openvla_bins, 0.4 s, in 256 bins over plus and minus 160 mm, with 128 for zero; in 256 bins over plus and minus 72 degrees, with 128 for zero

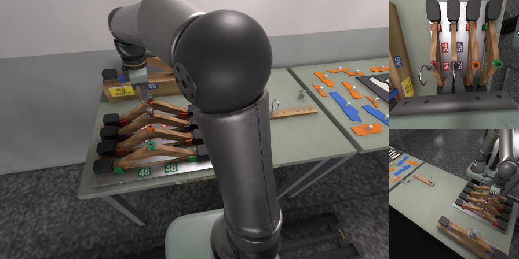R -170 -116 599, 0 62 79, 23 77 -60, 4. Base. Camera 627, 0 -62 -79

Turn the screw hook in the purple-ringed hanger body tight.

129 128 128 128 182 197 59 128 128 128
